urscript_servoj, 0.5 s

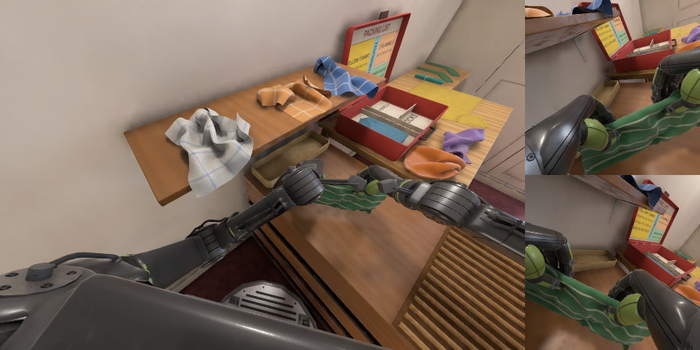R joints 54 70 -65 128 40 -49 70, 464 -201 823, 17 33 -93, 98 5 19, 1, tips 15 37 125, 21 57 125, 4 50 126, -13 49 122, -27 53 110. L joints 32 -3 -49 112 -7 -93 58, 459 -90 823, 20 -30 -93, -98 -5 -19, 0, tips 17 -39 124, 20 -55 124, 5 -50 125, -13 -49 122, -29 -54 110. Torso joints 299. Base. Head 12 50. Camera 97 14 1264, 63 13 -77, 21 -98 0
servoj([0.9380, 1.2213, -1.1408, 2.2262, 0.7028, -0.8531, 1.2231]) # right
rq_move(253) # right
set_thumb([0.015, 0.037, 0.125]) # right
set_index([0.021, 0.057, 0.125]) # right
set_middle([0.004, 0.050, 0.126]) # right
set_ring([-0.013, 0.049, 0.122]) # right
set_little([-0.027, 0.053, 0.110]) # right
servoj([0.5553, -0.0593, -0.8576, 1.9577, -0.1256, -1.6268, 1.0127]) # left
rq_move(255) # left
set_thumb([0.017, -0.039, 0.124]) # left
set_index([0.020, -0.055, 0.124]) # left
set_middle([0.005, -0.050, 0.125]) # left
set_ring([-0.013, -0.049, 0.122]) # left
set_little([-0.029, -0.054, 0.110]) # left
set_torso([0.299])
set_base([0.000, 0.000, 0.0000])
set_head([0.2083, 0.8722])

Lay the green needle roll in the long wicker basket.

servoj([0.9378, 1.1910, -1.1465, 2.1408, 0.6615, -0.6675, 1.1061]) # right
rq_move(255) # right
set_thumb([0.015, 0.048, 0.122]) # right
set_index([0.021, 0.052, 0.124]) # right
set_middle([0.004, 0.047, 0.125]) # right
set_ring([-0.013, 0.048, 0.121]) # right
set_little([-0.027, 0.051, 0.109]) # right
servoj([0.6236, -0.0097, -0.9829, 1.9462, -0.2715, -1.6408, 1.1943]) # left
set_thumb([0.018, -0.063, 0.113]) # left
set_index([0.021, -0.045, 0.120]) # left
set_middle([0.004, -0.044, 0.122]) # left
set_little([-0.027, -0.051, 0.109]) # left
set_base([0.000, 0.000, -0.0003])
set_head([0.2061, 0.8725])
